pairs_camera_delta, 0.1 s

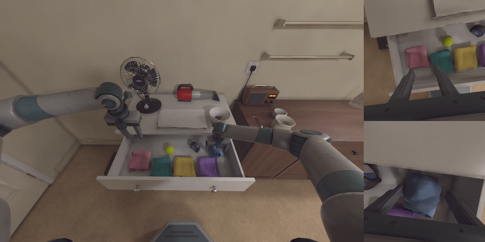R 244 207 864, 14 61 78, 99 -8 -12, 114. L -236 75 604, 0 61 79, 100 1 -1, 52. Base. Head 0 44. Camera 785, 0 -72 -70

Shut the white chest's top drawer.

R: position x=-8 y=-12 z=-15 | L: position x=+0 y=+0 z=+0 | base forward=+0 left=+0 turn_left=+0.0
